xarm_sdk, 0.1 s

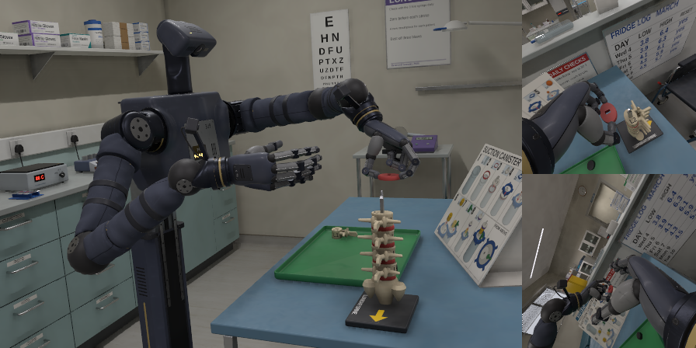R 577 -236 354, 36 92 17, 93 -35 -9, 96, tips 15 -12 123, 21 106 124, 4 106 125, -13 107 122, -28 104 102. L 711 -92 268, 3 -34 -94, -100 -9 0, 26, tips 16 -19 107, 16 -74 108, 6 -45 62, -10 -43 56, -22 -42 51. Camera 1144 -1128 492, -58 79 -17, 81 58 -7
right.set_servo_cartesian([577.2, -235.8, 353.5, -27.7, -78.7, -83.2])
right.set_gripper_position(850)
right.move_thumb(14.9, -12.0, 123.1)
right.move_index(21.1, 105.6, 124.2)
right.move_middle(3.9, 106.3, 125.3)
right.move_ring(-12.5, 106.7, 121.6)
right.move_little(-28.1, 104.4, 102.2)
left.set_servo_cartesian([711.2, -92.1, 267.9, -179.8, -20.0, -84.9])
left.set_gripper_position(227)
left.move_thumb(16.1, -18.7, 106.8)
left.move_index(16.3, -74.0, 107.9)
left.move_middle(6.2, -44.8, 62.5)
left.move_ring(-10.1, -43.4, 56.2)
left.move_little(-22.0, -42.0, 50.9)

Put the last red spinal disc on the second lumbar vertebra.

right.set_servo_cartesian([577.3, -236.9, 353.2, -27.7, -78.7, -83.2])
left.set_servo_cartesian([711.9, -119.2, 265.7, -179.8, -20.0, -84.4])
left.set_gripper_position(92)
left.move_thumb(16.5, -25.5, 105.3)
left.move_index(17.7, -64.8, 105.3)
left.move_middle(6.2, -44.8, 62.4)
left.move_ring(-10.3, -43.7, 56.1)
left.move_little(-21.4, -41.4, 50.9)
